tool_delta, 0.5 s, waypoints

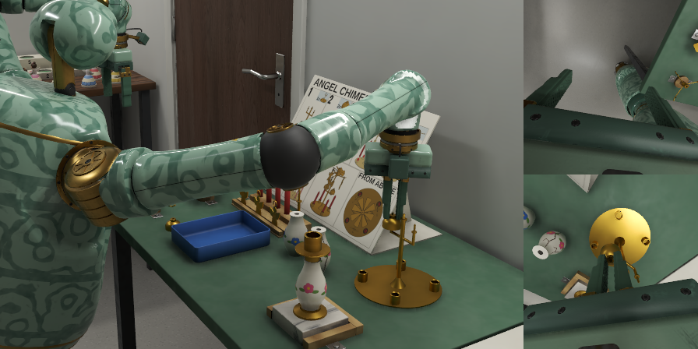R 239 498 1169, 0 100 0, 99 0 -11, 11. L -349 434 1714, 0 100 0, 54 0 -84, 110. Base. Camera 636, 0 35 94, 100 -1 0

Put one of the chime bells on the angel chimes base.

R500500503500501500490 L500500500 B500500500
